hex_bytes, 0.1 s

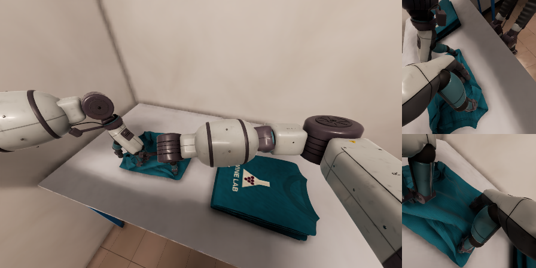R -112 535 392, 0 100 1, 2 -1 100, 116, tips 22 -8 152, 30 128 154, 6 128 154. L -308 477 355, -34 94 6, -92 -34 19, 65, tips 21 -15 153, 30 -101 154, 6 -101 154. Base. Head 9 43. Camera 561, 0 68 73, 100 0 0

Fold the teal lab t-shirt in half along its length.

8008008008008008000908008008008008008008008008007FC8128107D27FB7FE727800800800800800800800800800800800800800800
